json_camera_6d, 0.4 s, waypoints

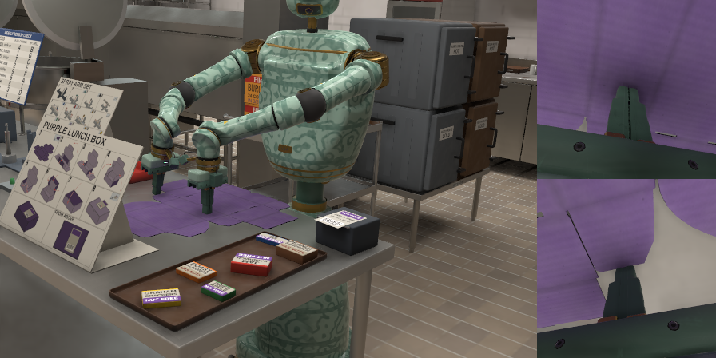R -345 36 1924, -20 90 40, -68 17 -72, 0. L -174 86 1773, -5 96 27, 68 -17 71, 0. Base. Camera 1498, 4 -96 -28
{"right": {"position": [-0.345, 0.036, 1.924], "rotation": [0.710, 0.411, -0.572, -0.677, 0.172, -0.716], "gripper": 0.000}, "left": {"position": [-0.174, 0.086, 1.773], "rotation": [-0.734, -0.218, 0.643, 0.678, -0.172, 0.715], "gripper": 0.000}, "base": [0.000, 0.000, 0.000]}

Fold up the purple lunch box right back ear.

{"right": {"position": [-0.342, 0.032, 1.920], "rotation": [0.712, 0.399, -0.578, -0.678, 0.180, -0.712], "gripper": 0.000}, "left": {"position": [-0.178, 0.091, 1.777], "rotation": [-0.734, -0.227, 0.641, 0.678, -0.173, 0.715], "gripper": 0.005}, "base": [0.000, 0.000, 0.000]}
